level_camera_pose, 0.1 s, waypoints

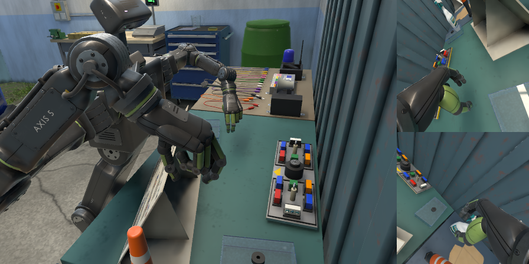R -26 277 368, 0 100 0, 100 0 -5, 35, tips 15 22 124, 24 72 125, 7 72 125, -10 40 66, -22 39 60. L 103 551 1053, 1 100 -1, -10 1 99, 48, tips 15 -15 124, 24 -78 126, 6 -79 125, -10 -40 66, -22 -40 59. Base. Camera 660, -2 48 88, 100 5 0
R493569342500600500600500495035t500500500i500500500m500500500r500500500l500500500 L526638513501600499490501599048t500500500i500500500m500500500r500500500l500500500 B500500500

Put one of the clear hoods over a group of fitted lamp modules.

R493569342500600499600500495036t500499500m500501500 L513637527500600499489501599048r500500499l501500499 B500499500
